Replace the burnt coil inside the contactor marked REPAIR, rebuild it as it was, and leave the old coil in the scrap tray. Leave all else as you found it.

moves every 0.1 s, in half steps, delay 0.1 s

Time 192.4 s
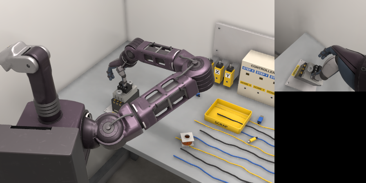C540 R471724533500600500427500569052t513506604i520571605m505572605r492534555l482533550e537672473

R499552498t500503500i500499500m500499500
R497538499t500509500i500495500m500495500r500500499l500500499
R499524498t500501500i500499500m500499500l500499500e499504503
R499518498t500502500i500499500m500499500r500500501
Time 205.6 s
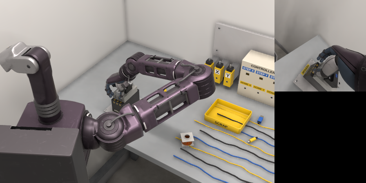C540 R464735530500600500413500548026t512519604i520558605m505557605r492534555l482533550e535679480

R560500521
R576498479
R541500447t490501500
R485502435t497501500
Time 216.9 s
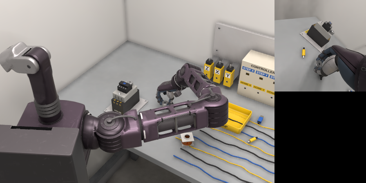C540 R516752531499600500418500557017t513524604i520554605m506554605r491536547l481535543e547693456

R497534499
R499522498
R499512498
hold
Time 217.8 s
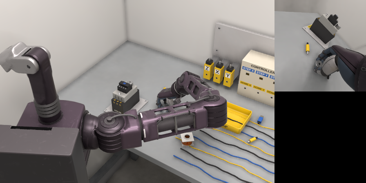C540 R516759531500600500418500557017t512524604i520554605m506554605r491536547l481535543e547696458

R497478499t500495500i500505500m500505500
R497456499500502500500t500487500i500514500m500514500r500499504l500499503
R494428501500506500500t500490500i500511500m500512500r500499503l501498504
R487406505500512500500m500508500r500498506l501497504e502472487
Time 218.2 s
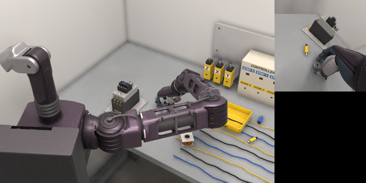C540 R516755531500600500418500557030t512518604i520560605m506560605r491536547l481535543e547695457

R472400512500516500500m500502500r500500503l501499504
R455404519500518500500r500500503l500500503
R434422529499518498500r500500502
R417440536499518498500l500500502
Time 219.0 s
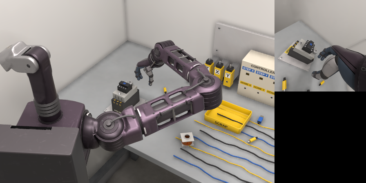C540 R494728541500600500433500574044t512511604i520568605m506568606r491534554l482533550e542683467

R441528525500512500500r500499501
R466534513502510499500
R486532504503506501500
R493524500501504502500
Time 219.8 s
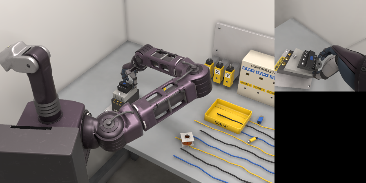C540 R481736548500600500441500581044t512511604i520568605m506568606r491533556l482533550e537682478

Rt500505500i500495500m500495500
hold
Rt500505500i500495500m500495500
Rt500504500i500495500m500494500
Rt500504500i500495500m500494500
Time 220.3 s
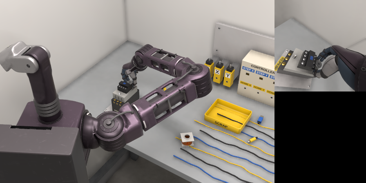C540 R481736548500600500441500581034t512516604i520562605m506563606r491533556l482533550e537682478

Rt500504500i500495500m500494500
Rt500504500i500495500m500494500
Rt500504500i500495500m500494500
Rt500504500i500495500m500494500
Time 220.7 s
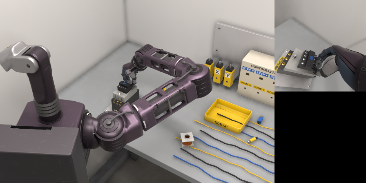C540 R481736548500600500441500581023t512520604i520556605m506555606r491533556l482533550e537682478

Rt500504500i499495500m500499499
Rt500505500i499500500
Rt501506499i499497499m499495498
Rt502517495i499491497m499489496r500500498l501500498
Rt503526489i498485494m499484493
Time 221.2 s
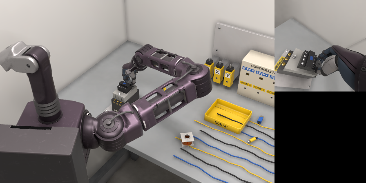C540 R481736548500600500441500581018t513524605i520554606m505554605r491533556l482533550e537682478

R497500499500494500500t503527488i498484494m499484493r500500497
R497498499500480500500t503528488i497484494m499483493l501500498
R499498498500470500500r500500498
R498498497500466500500r500500498l500500498
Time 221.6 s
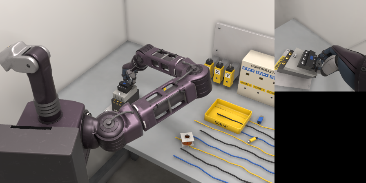C540 R481736548500600500436500577015t513525604i521552605m504552605r491533553l482533548e537683478

R498500497500464500500m501485493r500500498l500500498
R498500497500464500500e494506510
R498500497499464498500t501528488r500500498l500500498
R498500497499464498500
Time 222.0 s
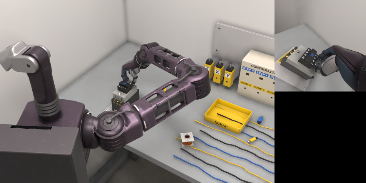C540 R481736548499600500420499560015t514524604i520553605m506552606r492533551l482533546e536685480

R498500497500472500500
Rr500501498l500501499
hold
hold
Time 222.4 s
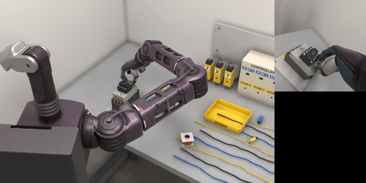C540 R481736548499600500410499544016t512524604i520552605m507552606r492534549l482534544e535687482

Rt502522492i498489496m498487494
Rt500508498i499496499m499496498
Rt500499500i500501500m500501500r500500501
Rt500497500i500503500m501503500
Rt500495500i500505500m501505500
R498498497t500494500i500507500m500507499r500500503l501499502
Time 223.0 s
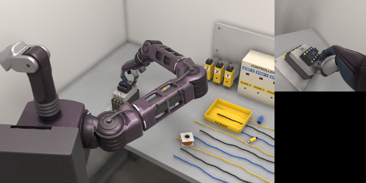C540 R481736548499600500410499544020t512522605i520555605m507555606r492534549l482534544e535686482

Rt500497500i500507500m499507499r500500503l501499504
Ri500506500m498503499r500499503l500499504
R496498498501502497500t500501500i500505500m498499500r500500502
R497498499501516497500m499498500r500500502
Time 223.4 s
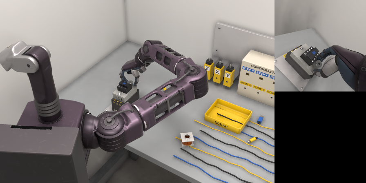C540 R481736548500600500410500544031t512518604i520561605m506562605r492534552l482533547e535686482

R496498500500532500500i500499500r500500502l500500501
R477500504500538500500i500496500l501500501
R463500512500532500500r500500502l501500501
R482498536500520500500l500500501
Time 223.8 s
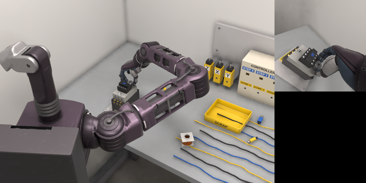C540 R480736548500600500419500559030t512518605i520562605m505560605r492533554l482533549e535685481

R515498554t502507499i500499500l500500501e482498522
R553500525t500514499
R569500476t500516499
R536498438t500504500
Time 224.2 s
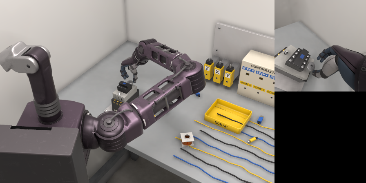C540 R484736554500600499425501566028t513519604i520560605m505560605r492533555l482533550e536685480

R483496434t500499500
R435500475
R414500511i504494500
R453498546i502491499e460494555
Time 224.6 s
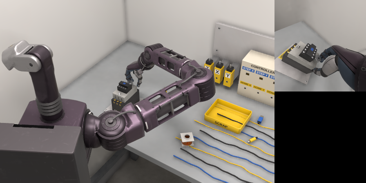C540 R481736547500600500425500566029t513520604i519563606m505560605r492533555l482533550e536684480

R511500563i500497500e474506536
R559500531t496510499i500500499e508510491
R571500482t493516499i500501500
R533500442t498506499
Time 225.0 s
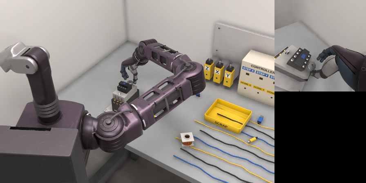C540 R483736554500600499425501566031t514515605i520558605m505560605r492533555l482533550e534684483

R479498436t500501500
R435498475
R414498511
R454496545i502491499m500499500
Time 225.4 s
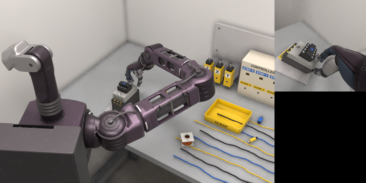C540 R484736547500600500425500567030t512520604i518566606m505560605r492533555l482533550e538684477

R511500563i500498500e474504536
R557502532t497511499e508508491
R571502482t494516499i500501500e537510451
R535500441t499505499e543508438
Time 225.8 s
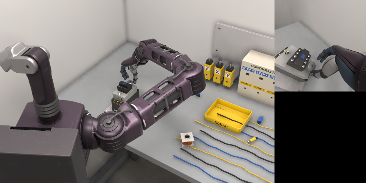C540 R485736553500600499425501566029t513518605i520559605m505559605r492533555l482533550e536685480

R479496436e523498464
R435498475t500498500e489486513
R414498511
R454496545i502492500
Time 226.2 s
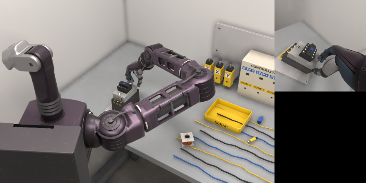C540 R484736547500600500425500567030t512520604i518566606m505560605r492533555l482533550e538684477

R511500563i501498500
R559502531t498511499
R572502481t495516499i500501500
R533498442t499506500
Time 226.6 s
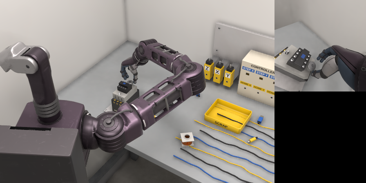C540 R483736554500600499425501566031t513515605i520558605m505560605r492533555l482533550e534685483

R479496436t500501500e524492461
R435498475e489484513
R414498511i504494499e467486547
R453496546t500499500i502491499e460496555
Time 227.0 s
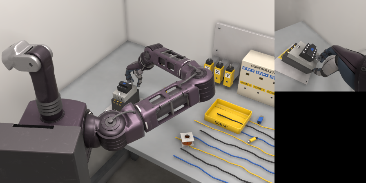C540 R481736547500600500425500566028t512520604i519563606m505560605r492533555l482533550e536684480

R509500564i501498500
R559500531t497510499
R573502483t493517499i500501500
R536500442t498507499
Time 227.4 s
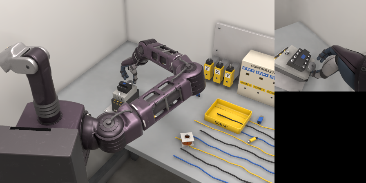C540 R482735554500600499425501566032t514515605i520559605m505560605r492533555l482533550e534685483

R483496434t500501500
R456498472
R451498498e483486523
R469496506i503488499e485494522
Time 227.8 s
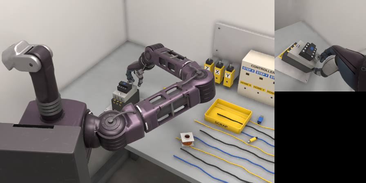C540 R485736547500600500425500567031t512521604i517569606m505560605r492533555l482533550e538685476

R488498507t500499500e493498511
Ri500499500
Ri500501500
hold
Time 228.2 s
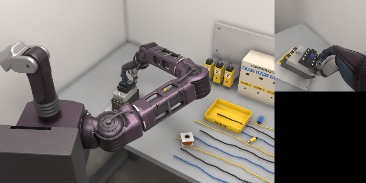C540 R481736548500600500425500566026t512520604i520557605m505560605r492533555l482533550e536684479

Ri500501500
hold
R497498499
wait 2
R476498502
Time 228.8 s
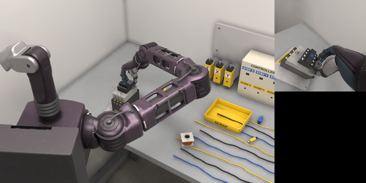C540 R481735548500600500425500566027t512519604i520559605m505559605r492533555l482533550e536684479

R460498511
R480498537
R515498554t501507499
R553500525503500501500t499515499
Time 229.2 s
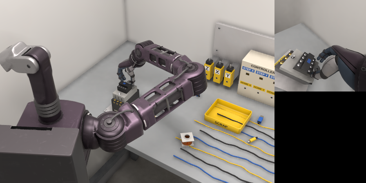C540 R480735553500600499425501566039t514508605i520559605m505559605r492533555l482533550e533685484

R569500476t499517498e537508451
R537498437t500505500
R481496435t500499500
R433498476
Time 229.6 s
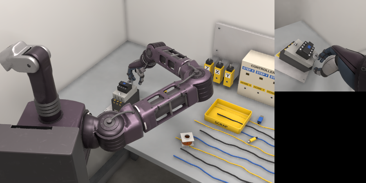C540 R487735547500600502426499567028t513522604i516564606m505560605r492533555l482533550e539685476

R415500512
R455498547t500499500i502492499
R511500563i500498500
R556500530t496511499e506508494
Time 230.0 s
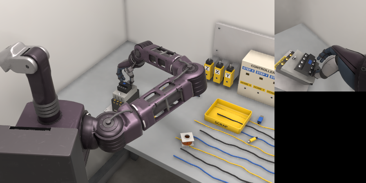C540 R478735551501600500425501566039t519507605i520558605m505560605r492533555l482533550e534684483

R571500482t492517499i500501500e535506452
R533500442t498507499i500501500e539500443
R481498435t500501500
R435498475
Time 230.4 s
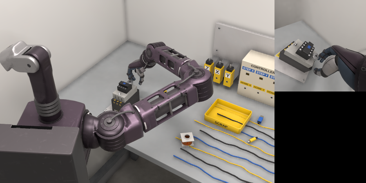C540 R487735547500600502425499567029t512521604i516566606m505560605r492533555l482533550e539685476

R416498511i504493500
R456496548i502492499
R511500563i500498500
R556500530t497511499
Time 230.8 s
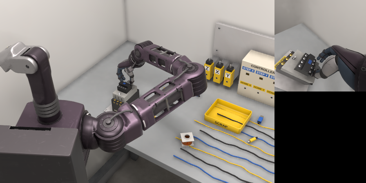C540 R478735551501600500425501566039t519507605i520558605m505560605r492533555l482533550e534684483

R570502481t494517499
R533500442t499506499e539500443
R479498436t500501500
R435496475t500498500
